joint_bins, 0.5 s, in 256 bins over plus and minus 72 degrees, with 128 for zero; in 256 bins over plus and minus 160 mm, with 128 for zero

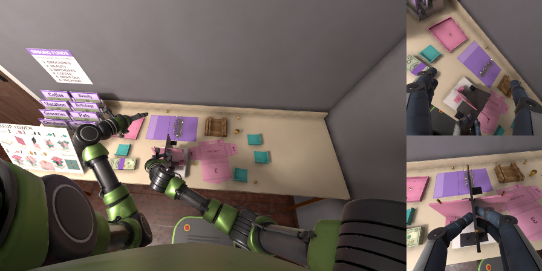R joints -64 8 81 -27 -39 152, 438 222 195, 72 -9 -69, -7 -100 5, 0, tips 0 -8 144, 12 7 146, -12 7 146. L joints 34 -4 121 57 -82 96, 518 358 340, 55 1 -83, 55 -76 35, 126, tips 0 75 145, 12 -74 147, -12 -74 147. Torso joints 797. Base. Camera 99 7 1006, 50 3 -87, 7 -100 0

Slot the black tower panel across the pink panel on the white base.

128 129 124 126 130 130 0 128 128 128 128 128 128 128 128 128 128 128 128 128 128 128 255 128 128 128 128 128 128 128 128 128 128 128 128 128
